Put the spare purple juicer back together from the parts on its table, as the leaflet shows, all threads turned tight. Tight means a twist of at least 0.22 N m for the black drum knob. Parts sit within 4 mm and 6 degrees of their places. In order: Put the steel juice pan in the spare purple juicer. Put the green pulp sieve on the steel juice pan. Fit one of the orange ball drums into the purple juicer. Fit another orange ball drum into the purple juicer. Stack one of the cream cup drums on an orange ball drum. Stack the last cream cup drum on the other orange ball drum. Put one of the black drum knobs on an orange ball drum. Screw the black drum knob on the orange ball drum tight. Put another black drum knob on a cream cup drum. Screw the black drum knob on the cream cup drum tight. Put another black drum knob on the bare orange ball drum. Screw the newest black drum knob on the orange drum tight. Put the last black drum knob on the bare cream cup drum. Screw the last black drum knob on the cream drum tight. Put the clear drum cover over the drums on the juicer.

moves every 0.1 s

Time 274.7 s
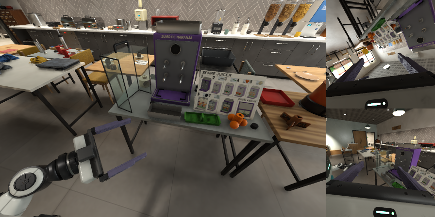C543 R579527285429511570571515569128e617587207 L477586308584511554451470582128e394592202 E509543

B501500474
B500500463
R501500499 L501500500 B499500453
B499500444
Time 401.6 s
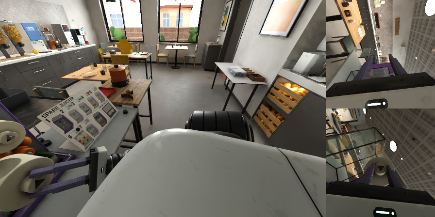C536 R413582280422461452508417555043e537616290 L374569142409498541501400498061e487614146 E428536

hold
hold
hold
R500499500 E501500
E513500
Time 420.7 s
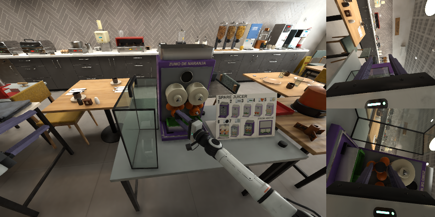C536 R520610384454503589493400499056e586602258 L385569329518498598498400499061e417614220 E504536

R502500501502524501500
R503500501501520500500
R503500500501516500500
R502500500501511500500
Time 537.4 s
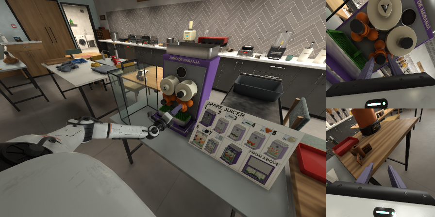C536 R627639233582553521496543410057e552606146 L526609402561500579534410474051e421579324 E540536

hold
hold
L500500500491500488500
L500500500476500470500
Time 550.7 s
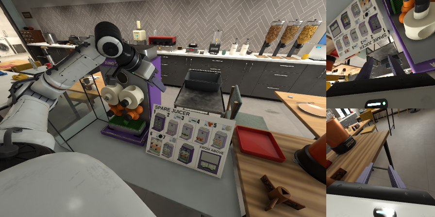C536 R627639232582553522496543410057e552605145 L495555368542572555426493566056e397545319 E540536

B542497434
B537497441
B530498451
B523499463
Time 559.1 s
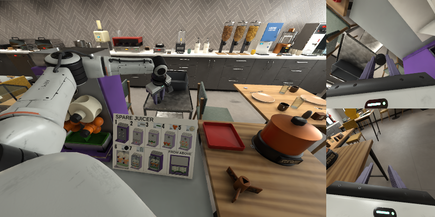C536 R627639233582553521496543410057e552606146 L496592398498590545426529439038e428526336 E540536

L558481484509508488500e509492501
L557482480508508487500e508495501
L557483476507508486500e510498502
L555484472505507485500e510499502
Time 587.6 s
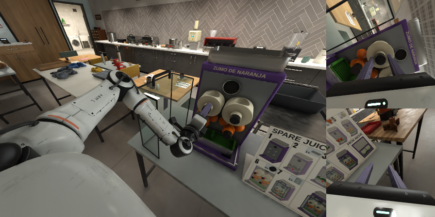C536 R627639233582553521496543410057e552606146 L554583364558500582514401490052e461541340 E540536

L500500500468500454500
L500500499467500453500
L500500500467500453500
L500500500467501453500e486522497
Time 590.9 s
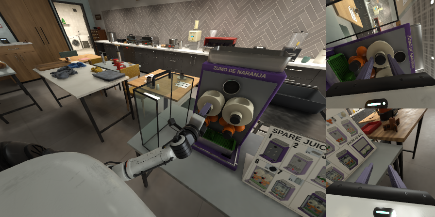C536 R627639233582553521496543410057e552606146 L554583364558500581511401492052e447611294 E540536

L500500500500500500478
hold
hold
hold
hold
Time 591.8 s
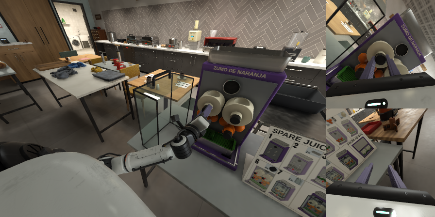C536 R627639233582553521496543410057e552606146 L554583364558500582548419466039e444606302 E540536

L500500500533500546500
L500500500533500546500e495477529
L500500500533500546500
L500500500533500546500
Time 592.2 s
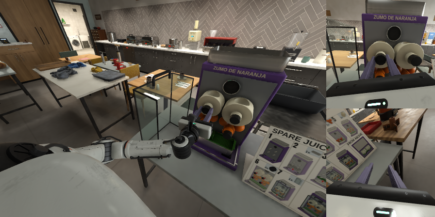C536 R627639233582553521496543410057e552606146 L554583364558500582581492443039e441596315 E540536

L500500500533500546500e499478522
L500500500533500546500
L500500500533500546500
L500500500533500546500e501478517
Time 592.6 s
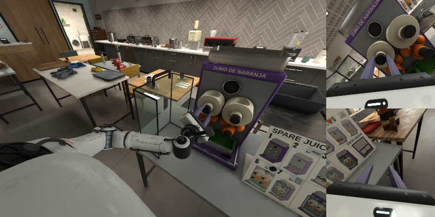C536 R627639233582553521496543410057e552606146 L554583364558500582564562455039e442587324 E540536

L499500500533500546500
L499500500533500546500
L499500500533500546500e503480513
L499500500533500545500
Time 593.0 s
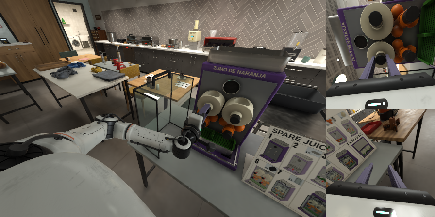C536 R627639233582553521496543410057e552606146 L554583364558500582494600504039e443578330 E540536

L499500500533500545500
L499499500533500546500e505480510
L499499500533500546500
L499499500533500546500e506479509
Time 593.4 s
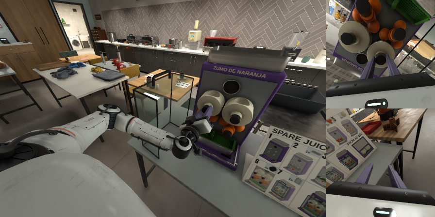C536 R627639233582553521496543410057e552606146 L554583364557500582440568542039e446569335 E540536

L499499500533500546500
L500499500533500546500
L500499500533500546500e510478507
L500499500533500546500
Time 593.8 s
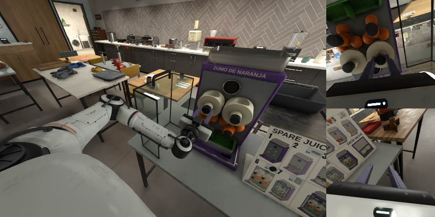C536 R627639233582553521496543410057e552606146 L554583364557500582420478556039e450560338 E540536

L500499500533500546500
L500499500532500546500e513477504
L500499500532500546500
L500499500533500546500
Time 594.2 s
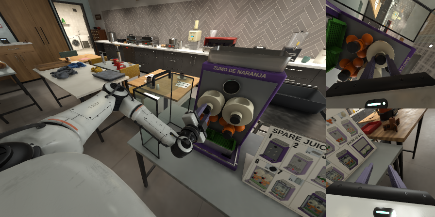C536 R627639233582553521496543410057e552606146 L554583364558500582454417532039e455550340 E540536

L500499500524500534500
L500499500511500515500e507490500
hold
hold
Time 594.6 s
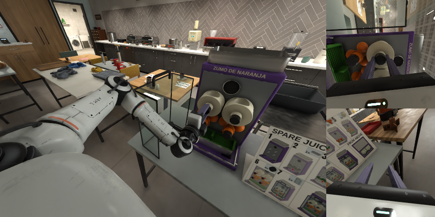C536 R627639233582553521496543410057e552606146 L554583364558500582492401506039e458546340 E540536

hold
L500499500501500502500
L500499500503500504500
L500499500504500505500
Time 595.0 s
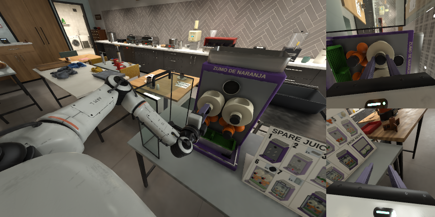C536 R627639233582553521496543410057e552606146 L554583364558500582494400504039e458545340 E540536

L500500500504500506500
L500500500505500506500
L500500500504500506500
L500500500504500505500
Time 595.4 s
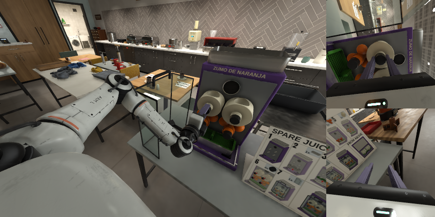C536 R627639233582553521496543410057e552606146 L554583364558500582503400498039e459544340 E540536

L500500500499500498500
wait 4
L500500500499500499517
hold
hold
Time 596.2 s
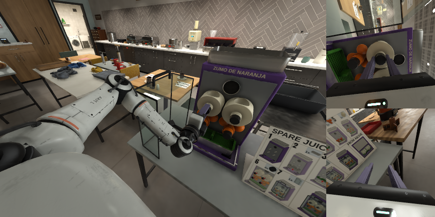C536 R627639233582553521496543410057e552606146 L554583364558500582501400499039e459544340 E540536

hold
hold
L500500500500500500500
hold
hold
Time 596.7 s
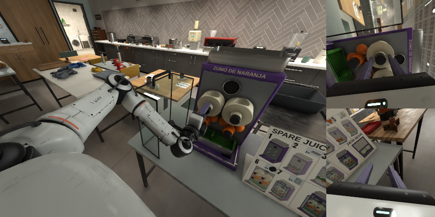C536 R627639233582553521496543410057e552606146 L554583364558500582501400499056e459544340 E540536

L492500488
L485500476498502500500
L490499476491507501500
L500496481483513501500
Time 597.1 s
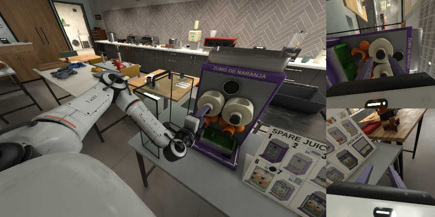C536 R627639233582553521496543410057e552606146 L551583356564508577502400509056e454543341 E540536

L503490486477514500500
L499482490474512500500
L493469494473508497500
L488457498474503493500
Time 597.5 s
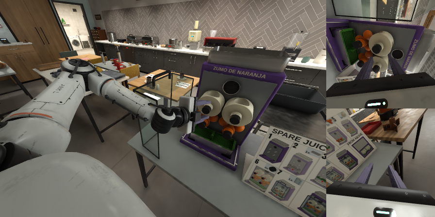C536 R627639233582553521496543410057e552606146 L549572352575532558502411545056e433531338 E540536

L486450505478498490500
L484449513482494489500
L481451521484491490500e473487486
L477454528485488491500
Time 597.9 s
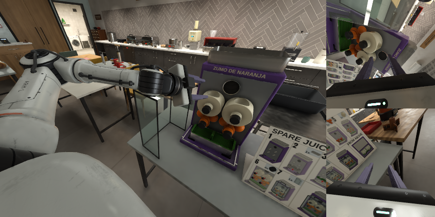C536 R627639233582553521496543410057e552606146 L542553357575535556486426565056e418524332 E540536

L472460533485486492500
L467466535484485492500
L463472536481484493500
L460479535479483494500
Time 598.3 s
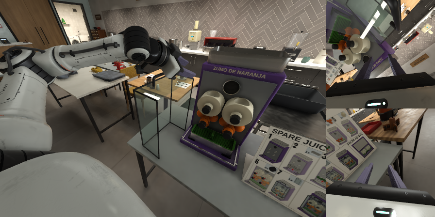C536 R627639233582553521496543410057e552606146 L526535374565544562459451577056e410523327 E540536

L459488530476484495500
L460495524474486496500
L463500518473488496500
L467503511473490496500e497496497
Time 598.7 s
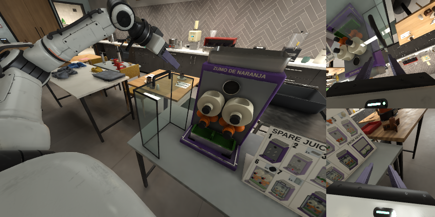C536 R627639233582553521496543410057e552606146 L509534384557563553441486580056e407524325 E540536

L470505505473492496500
L473506500472493495500
L476507497471494495500
L480506495472495495500
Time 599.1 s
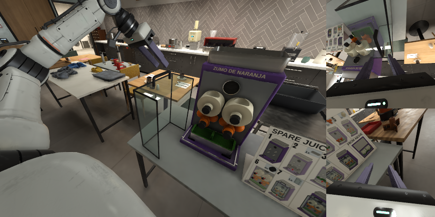C536 R627639233582553521496543410057e552606146 L498536384558575531435520573056e407523325 E540536

L484504494475496495500
L487502494479497496500
L491502495484498497500
L494501496488498498500
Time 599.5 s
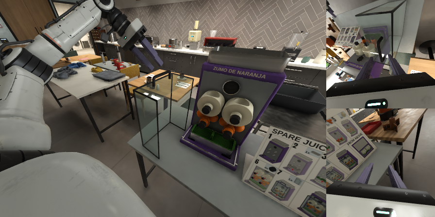C536 R627639233582553521496543410057e552606146 L492537381563578507434548558056e408522326 E540536

L497501498494499499500
L499500500
L499500500500500500500
hold
L501501500500500500486
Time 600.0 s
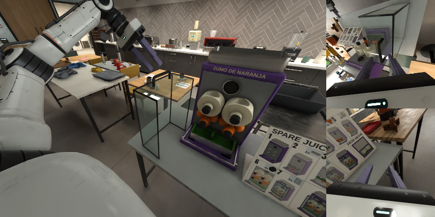C536 R627639233582553521496543410057e552606146 L491537381563577505434550556056e409523326 E540536

L508509501
L515517501
L518520502501499500500
L517519501e501501501
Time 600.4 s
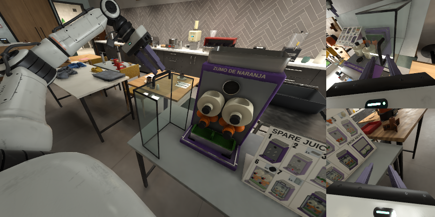C536 R627639233582553521496543410057e552606146 L496542381563578505434550556042e409524327 E540536

L513516501500500500500e502499501
L510511501
L505507500
L501502500
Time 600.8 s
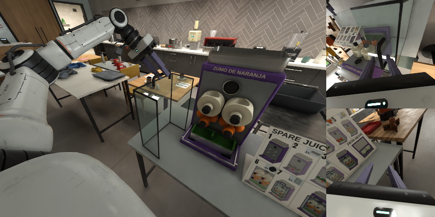C536 R627639233582553521496543410057e552606146 L501549382563578505433550556042e410524328 E540536

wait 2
L500500500500500500460
L500500500500500500460
L500500500500500500460
hold
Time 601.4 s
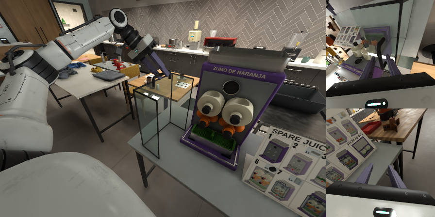C536 R627639233582553521496543410057e552606146 L501548382563578506434550556031e410524328 E540536

L500500500500500500468
hold
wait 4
L501486500500497500500
L503473500500493500500
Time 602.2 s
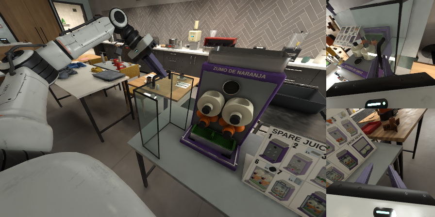C536 R627639233582553521496543410057e552606146 L501548382563578506433550555013e410524328 E540536

L510463496500484499500
L516461489501475498500
L519464482501472498500e501483495
L522469476500473498500e508477496
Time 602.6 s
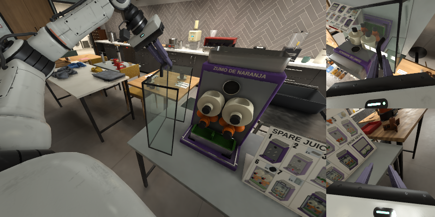C536 R627639233582553521496543410057e552606146 L507534378556578528418549528013e412517326 E540536

L523475469499476499500e513474497
L523480464500479499500e517472497
L523486461500481499500e520471496
L522492460500481499500e525470494
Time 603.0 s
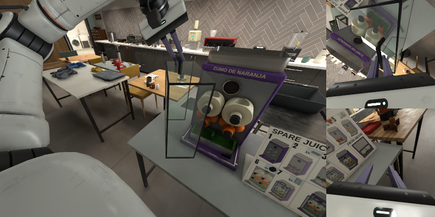C536 R627639233582553521496543410057e552606146 L517527364543578546413550497013e420504325 E540536

L523497460500480499500e532468492
L523500461500479500500e539466490
L524503462500478500500e547465486
L525505463500477500500e554467482
